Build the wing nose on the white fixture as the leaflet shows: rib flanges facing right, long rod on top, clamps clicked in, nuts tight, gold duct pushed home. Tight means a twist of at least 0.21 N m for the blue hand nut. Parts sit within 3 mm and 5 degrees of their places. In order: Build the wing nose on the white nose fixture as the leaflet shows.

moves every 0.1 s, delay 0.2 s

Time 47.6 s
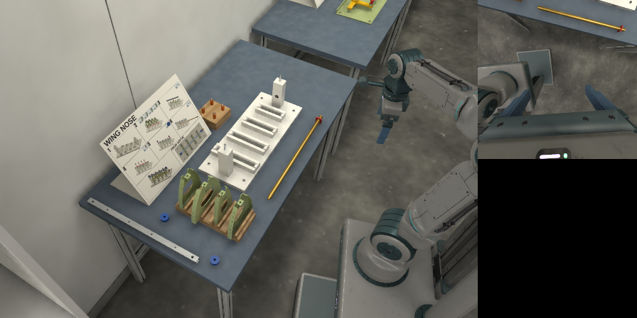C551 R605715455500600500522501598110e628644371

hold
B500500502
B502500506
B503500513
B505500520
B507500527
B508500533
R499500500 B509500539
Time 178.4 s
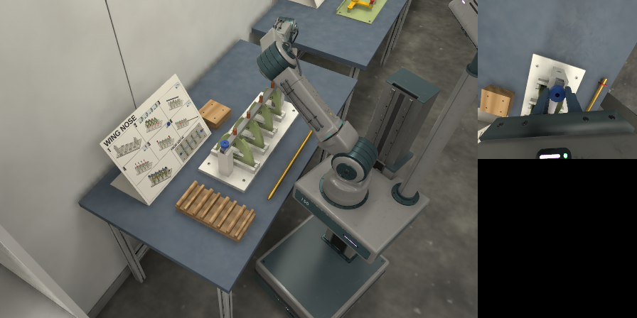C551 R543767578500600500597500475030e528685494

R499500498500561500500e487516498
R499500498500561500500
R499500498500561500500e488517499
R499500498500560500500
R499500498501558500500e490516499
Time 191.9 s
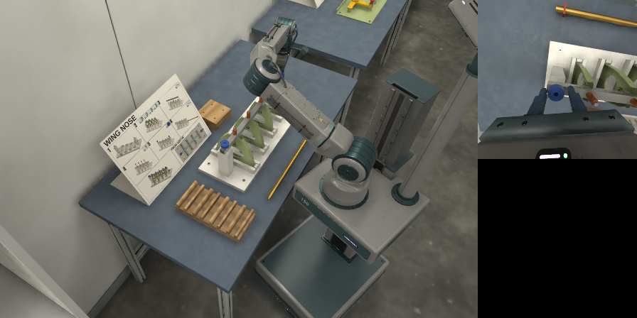C551 R543768577500600500479499402042e519697494

R500500500500439500500e510486501
R500499500500439500500
R500499500500439500500
R501499500500439500500e513485502
R501500500500439500500
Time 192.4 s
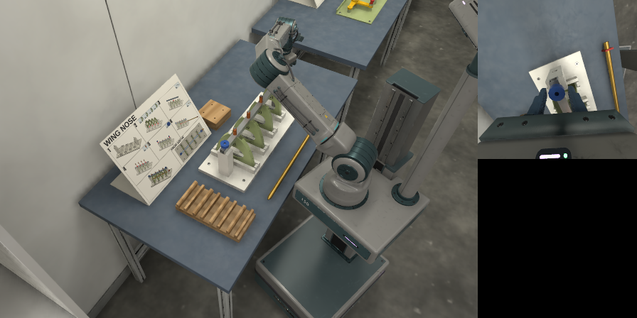C551 R543768577500600500576500434042e524689494

R499500500500439500500
R500500500500439500500e514486502
R500499500500439500500
R500500500500439500500
R500500500500439500500
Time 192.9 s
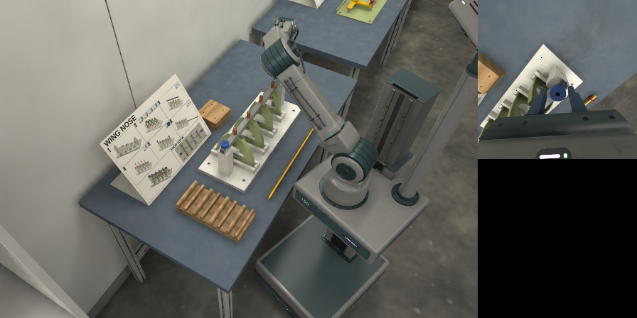C551 R543768577500600500592501540042e532681495

R501500500500439500500e515489502
R500499500500439500500
R500500500500439500500
R500500500501439500500
R500499500501439500500
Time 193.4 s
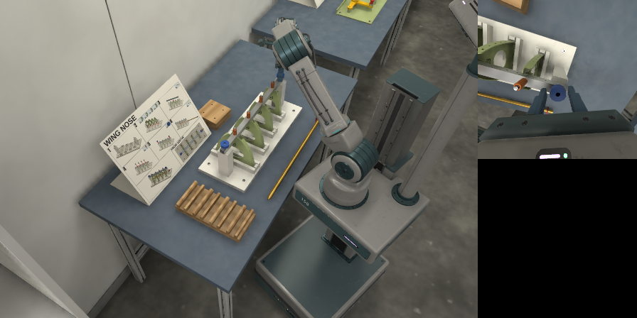C551 R543768577500600499504501600042e540675497

R500499500500439500500e516493503
R501500500500442500500
R500500500500448500478
R500499500500468500500
R500500500500488500500
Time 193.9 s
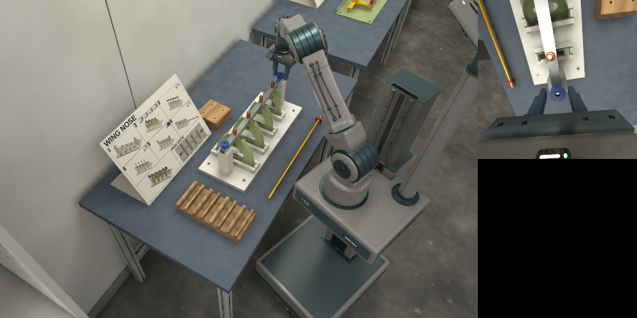C551 R543768577500600500413500548042e550670499

hold
hold
R500500500500523500500
R500500499500545500500
R500500499500556500500
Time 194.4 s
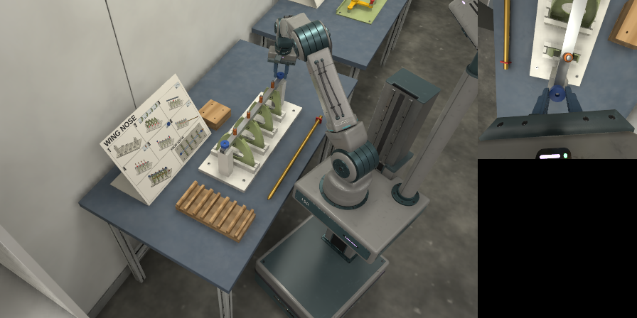C551 R543768577500600500402500521031e552669499

R500500499500559500500e480508495
R500500499500560500500
R500500499500561500500
R501500499500561500500
R501500499500561500500e480512496
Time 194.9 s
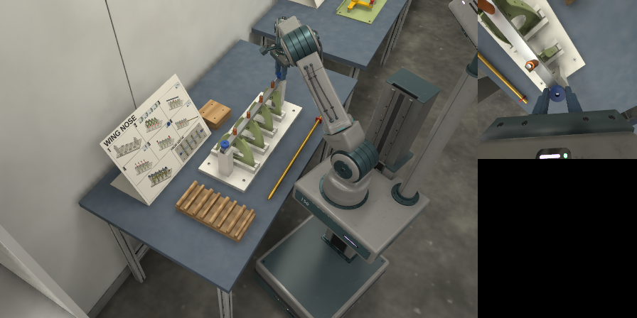C551 R543768577500600500462500593031e544672497

R501500499500560500500
R500500498500560499500
R500500498500561500500
R500500498500561500500e482516497
R500500498499561500500
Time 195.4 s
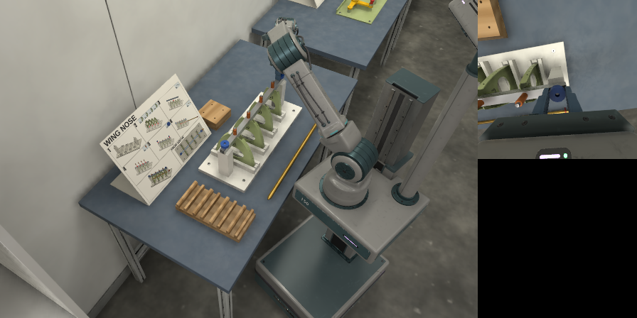C551 R543768578500600500566500575031e535678495

R500500498499560500500
R500500498499560500500e485516498
R500500498500560500500
R500500498500558500500
R499500498500554500500e488515499
